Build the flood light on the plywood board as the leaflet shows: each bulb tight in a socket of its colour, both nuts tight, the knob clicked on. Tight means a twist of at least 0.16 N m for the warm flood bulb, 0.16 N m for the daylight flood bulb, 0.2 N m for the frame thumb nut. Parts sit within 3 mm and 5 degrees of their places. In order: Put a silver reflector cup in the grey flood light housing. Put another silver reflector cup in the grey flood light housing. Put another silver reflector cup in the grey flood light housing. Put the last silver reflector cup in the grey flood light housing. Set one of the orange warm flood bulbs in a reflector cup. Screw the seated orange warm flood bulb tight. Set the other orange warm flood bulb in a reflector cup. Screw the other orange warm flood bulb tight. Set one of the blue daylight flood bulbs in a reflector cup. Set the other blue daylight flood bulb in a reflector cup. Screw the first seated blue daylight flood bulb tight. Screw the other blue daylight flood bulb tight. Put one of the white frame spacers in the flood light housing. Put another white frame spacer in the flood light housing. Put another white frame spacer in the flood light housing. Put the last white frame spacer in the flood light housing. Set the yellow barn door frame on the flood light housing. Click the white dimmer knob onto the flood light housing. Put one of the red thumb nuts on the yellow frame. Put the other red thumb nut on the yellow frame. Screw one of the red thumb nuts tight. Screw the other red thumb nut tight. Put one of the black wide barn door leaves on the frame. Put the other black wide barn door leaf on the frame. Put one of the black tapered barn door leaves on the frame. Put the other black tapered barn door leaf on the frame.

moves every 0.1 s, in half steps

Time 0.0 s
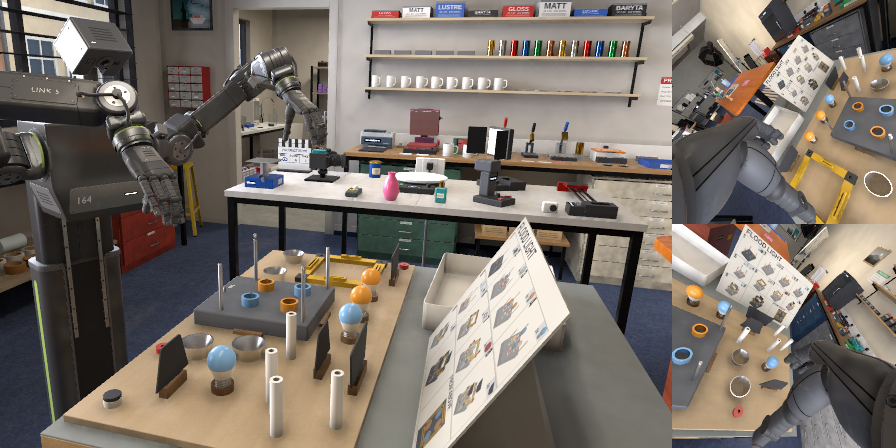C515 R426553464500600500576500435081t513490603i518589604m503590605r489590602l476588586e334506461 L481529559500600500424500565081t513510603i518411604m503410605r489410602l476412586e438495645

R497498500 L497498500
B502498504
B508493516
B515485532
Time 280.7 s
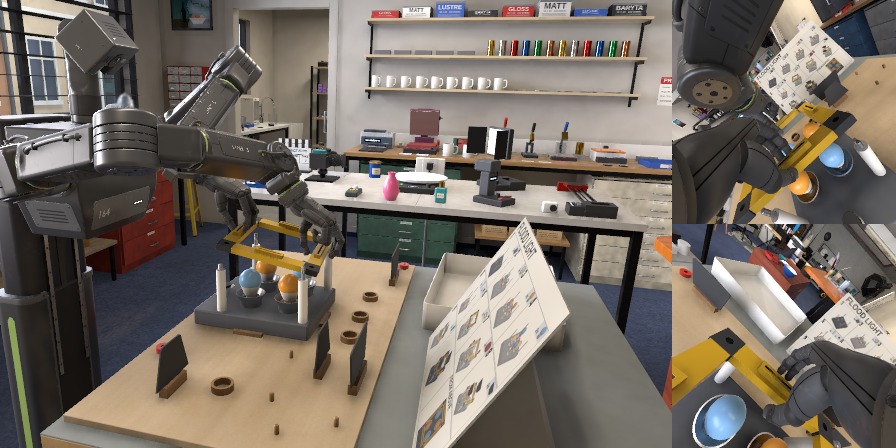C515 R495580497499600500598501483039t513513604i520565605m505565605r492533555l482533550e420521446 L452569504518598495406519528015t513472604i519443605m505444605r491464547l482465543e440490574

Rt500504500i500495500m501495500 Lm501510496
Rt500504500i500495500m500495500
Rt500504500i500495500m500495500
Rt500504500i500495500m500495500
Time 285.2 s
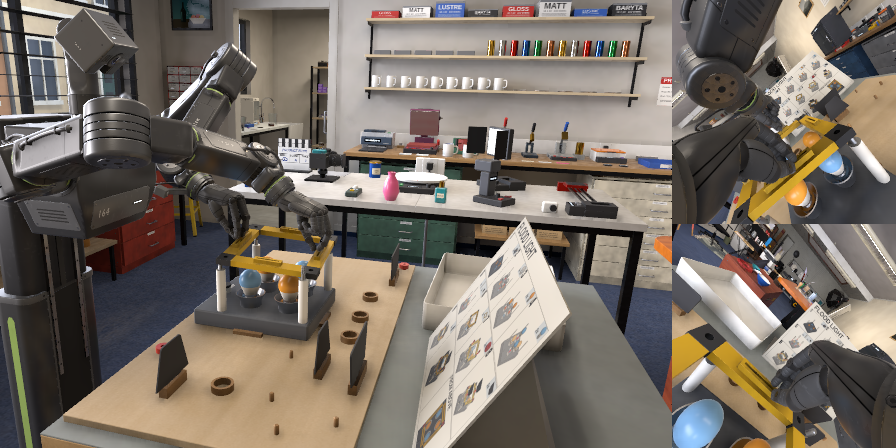C515 R493575492518598489595480475001t513532605i520545606m506545605r492534555l482533550e418518444 L451573504535592483414539534000t513464604i520455606m505452606r491466555l482467550e438489568

R500498503503500503500t500488500i500512499m500513500 L497498500503498506500t500513500i500488500m500491498
R500498503504498504500t500482500i500517500m500519500 L500496500505496510500t500518500i501483499m500483498
R502498504507498507500t500484500i500517500m500516500 L500492500508494512500t500519500i500483500m500481499
R502498504509496508500 L501490501510492515500i500488500m500488501
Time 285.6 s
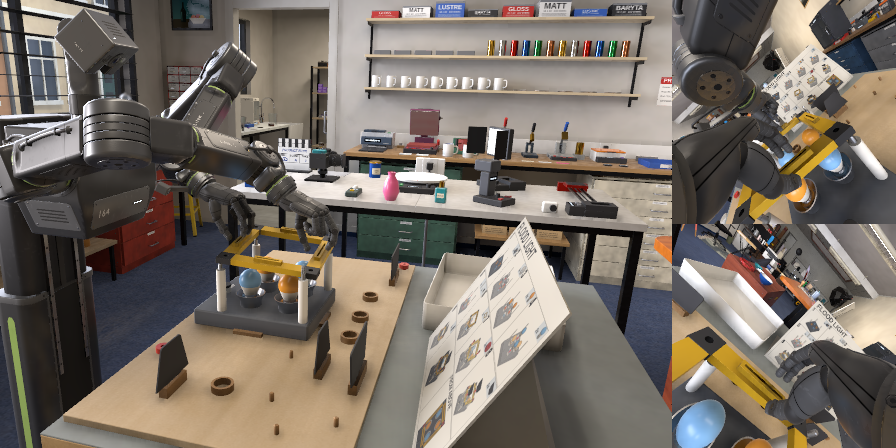C515 R494575493515598492595483475036t512515605i520562606m506564605r492534555l482533550e418518444 L451573504531594487412533533034t513483604i521438605m506435604r491466555l482467550e438489569

R502498507509496508500 L503490500512492517500m500495501
R503498506509496508500 L503492500511492518500
R503498506509498508500 L506496500511492518500
R503500506509498511500 L506498500511492518500e500498506
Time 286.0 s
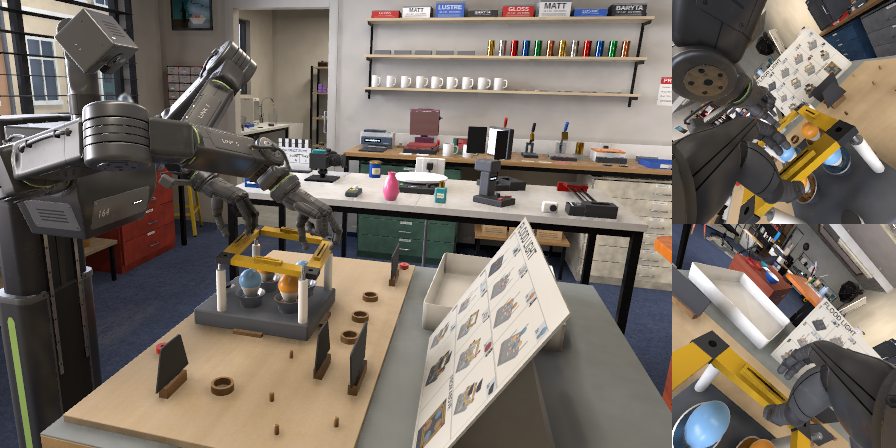C515 R494575494510599497596489476042t512512605i520566606m506567605r492534555l482533550e418519444 L451572504521598494407522530042t512488604i520434606m506433605r491466555l482467550e438488571

R502500504509498511500 L506498500511492518500
R502500504509496511500 L504498501511492518500
R500498506509496508500 L506498503512492517500
R502498507509496508500 L506498503512492519500
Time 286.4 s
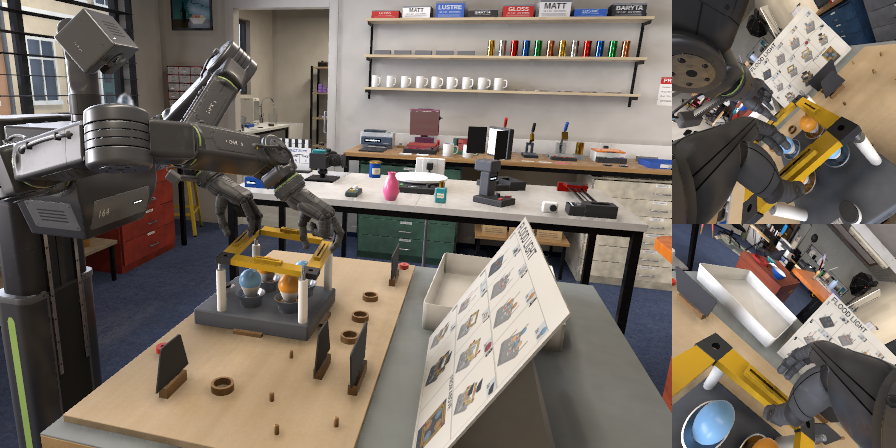C515 R494575495504600502597496478042t512512605i520566606m506567605r492534555l482533550e418520444 L452572505511599501404510527042t512488604i520434606m506433605r491466555l482467550e438488572

R502498507510498510500 L507498501512492519500
R503502506510498510500 L507502501512490519500
R504506507512496511500 L507506501512490519500
R502514507510496510500 L504514501512492517500
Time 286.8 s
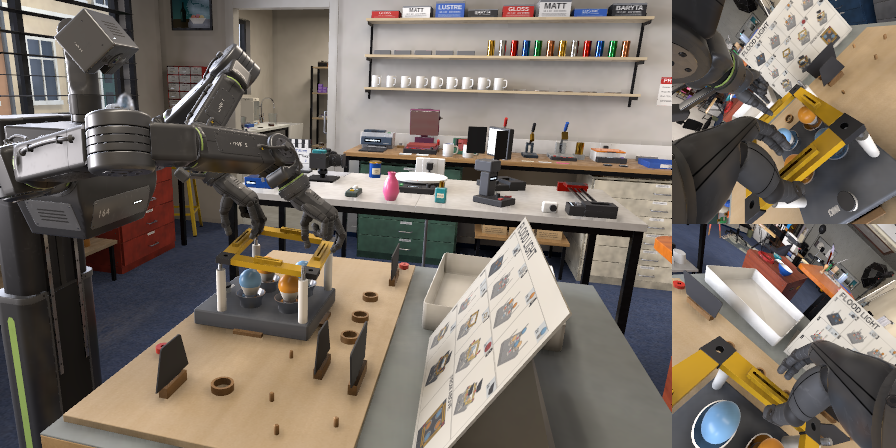C515 R495576496498600508598504479042t512512605i520566606m506567605r492534555l482533550e419521444 L453573505499600508402497522042t512488604i520434606m506433605r491466555l482467550e439490572

R499522507 L503522503
R497524506 L499524504
R496524504500500503500 L497522506e504508490
R496518504 L496516504
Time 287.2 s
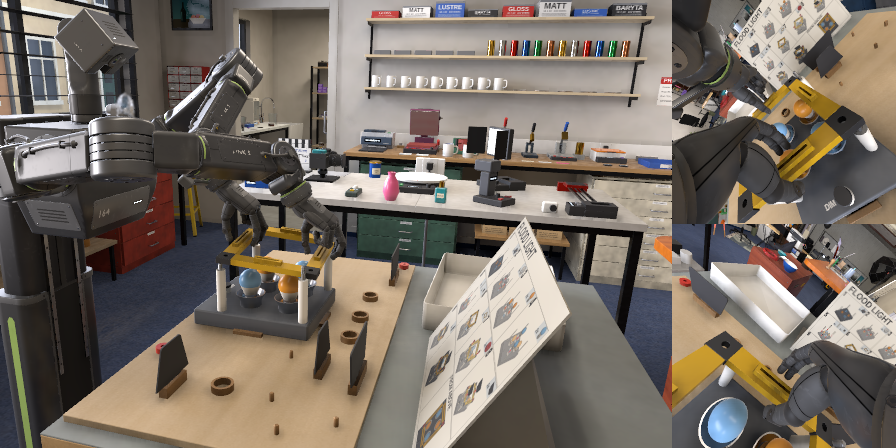C515 R495580497495599510598507480042t512512605i520566606m506567605r492534555l482533550e419524444 L454577505496599511402494521042t512488604i520434606m506433605r491466555l482467550e441492571

R497510503 L497510503
R499504501 L499506501
R499502501 L499502501
hold
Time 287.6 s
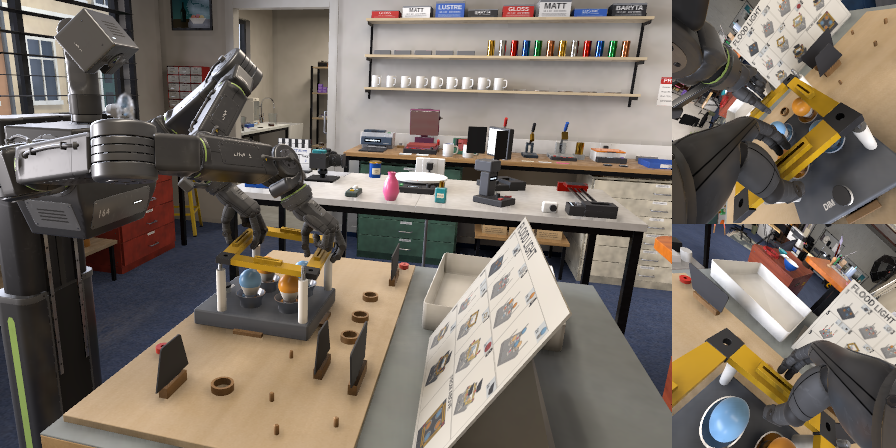C515 R495581497495599510598507480042t512512605i520566606m506567605r492534555l482533550e420525444 L454578505496599511402494521042t512488604i520434606m506433605r491466555l482467550e441492570

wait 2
Rt500504500i500497500m500498500 Lt500497500i500503500m500503500
Rt500507500i500494500m500495500 Lt500494500i500505500m500505500
Li500506500m500505500
Rt500505500i500494500m500495500 Lt500495500i500506500m500505500
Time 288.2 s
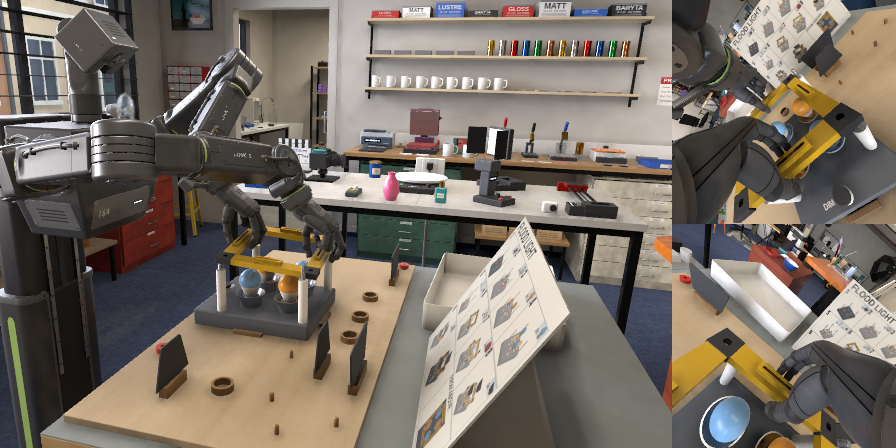C515 R495581497495599510598507480032t512517605i520561606m506563605r492534555l482533550e420525444 L454578505496599511402494521034t513484604i520438606m506437605r491466555l482467550e441492570

Rt500505500i500494500m500495500 Lt500496500i500506500m500505500
Rt500504500i500494500m500495500 Lt500496500i500506500m500506500
Rt500505500i500493500m500495500 Lt500496500i500506500m500506500
Rt500500499i500499500m500495500 Lt500496500i500501500m500506500
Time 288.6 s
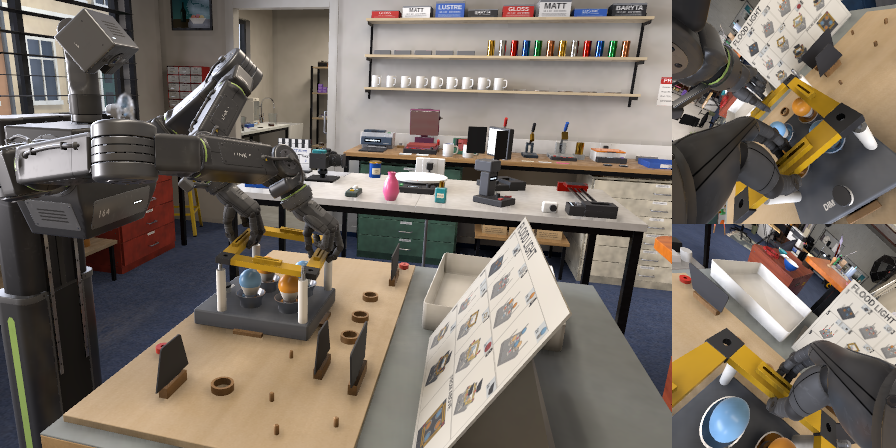C515 R495581497495599510598507480024t512521605i520557606m506557605r492534555l482533550e420525444 L454578505496599511402494521024t513480604i521444606m506443606r491466555l482467550e441492570

Ri500500499m500494500 Lt500500499i499502500m500501500
Rt501508498i499494498m499498499 Lt500493498i499505498m500503498
Rt501516496i499490497m499496497r500500498l501501498 Lt501486496i499509497m499506497r500500498l500500498
Rt502522494i498488497m499493496 Lt502481495i499510497m499508497
Rt502520494r500500497 Lr500500498
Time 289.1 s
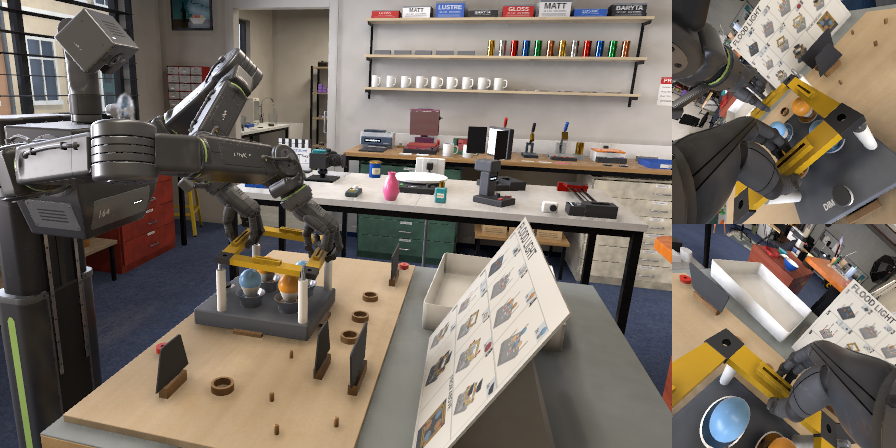C515 R495581497495599510598507480021t512522604i520555606m505556605r492534554l482534548e420525444 L454578505496599511402494521021t513479604i520445605m505445605r491466553l482467548e441492570

Rl500500498 Lm500507497r500500498l501500498
Rr500500498l500500498 Lr500500498
Rr500500498 Lr500500498l501500498
hold
Rr500500498l500500498 Lt501483495r500500498l500500498
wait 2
R499494501499500499500t501519495r500501498l500501498 L497496503497500500500r500499498l500499498
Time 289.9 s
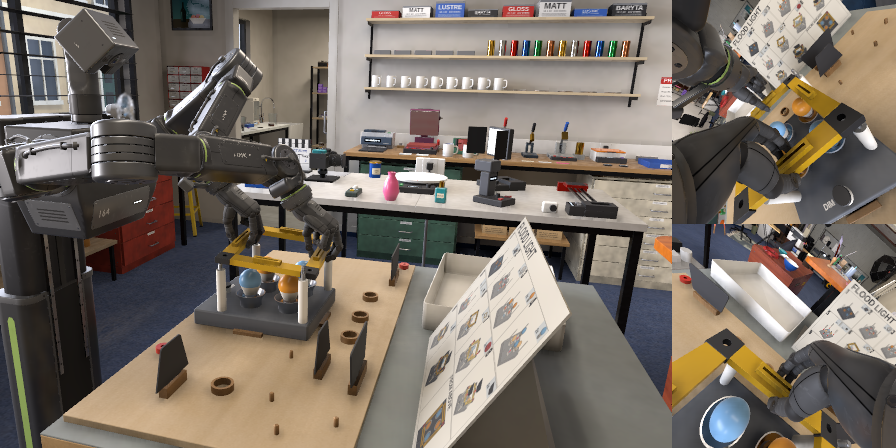C515 R495581497495599510598507480021t512522604i520555606m505556605r492534550l482534544e420525444 L454578505496599511402494521021t513479604i520445605m506445605r492466550l482467545e441492570

R497490503496500496500 L497494503496500499500
R497482503494500495500 L497492503493500496500
R497478503493500493500e499480507 L494490503494500495500
R496476502491500495500r500501499 L494488503493500493500r500499499l500499499
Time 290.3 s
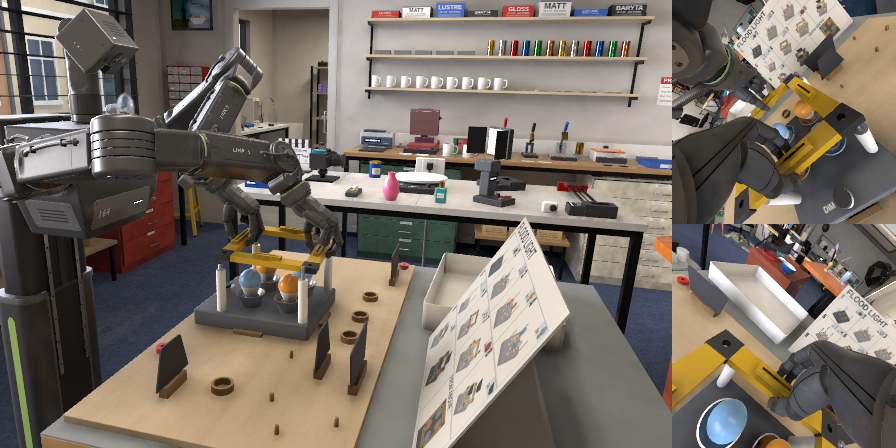C515 R495579497497600508598504480021t512522605i519555606m505556605r492535548l482535543e420523445 L454577506497600508402496521021t513479604i520445605m506445605r492465548l482466543e441492571

R496476502491500495500 L494486503491500495500
R496476502491500495500 L496488502491500495500
R497478500491500495500 L496490502491502495500
R494484495494504495500 L496492499493504496500
